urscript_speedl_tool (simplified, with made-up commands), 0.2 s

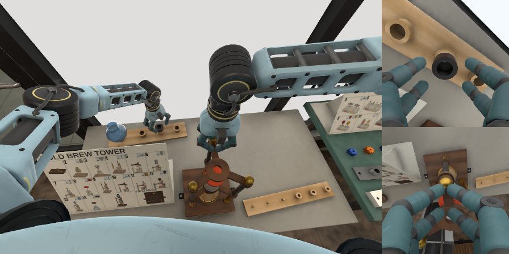R 61 400 200, 0 100 0, 100 0 -3, 1, tips 18 -8 131, 19 10 131, -19 11 131, -19 -9 131. L -154 684 434, 0 100 0, 72 0 69, 48, tips 19 32 130, 19 -32 131, -19 -32 132, -19 32 131. Base. Camera 776, 0 85 52, 100 0 0

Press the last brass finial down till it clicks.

right: speedl(in_tool([0.000, 0.001, 0.034, 0.00, 0.00, 0.00]), a=5)
right: rq_move(255)
right: set_thumb([0.000, 0.008, 0.000])
right: set_index([0.000, -0.014, 0.000])
right: set_middle([0.000, 0.014, 0.000])
right: set_ring([0.000, 0.012, 0.000])
left: speedl(in_tool([0.000, 0.000, 0.000, 0.00, 0.00, 0.00]), a=5)
left: rq_move(144)
left: set_thumb([0.000, 0.000, 0.000])
left: set_index([0.000, 0.000, 0.000])
left: set_middle([0.000, 0.000, 0.000])
left: set_ring([0.000, 0.000, 0.000])
set_base([0.000, 0.000, 0.00])
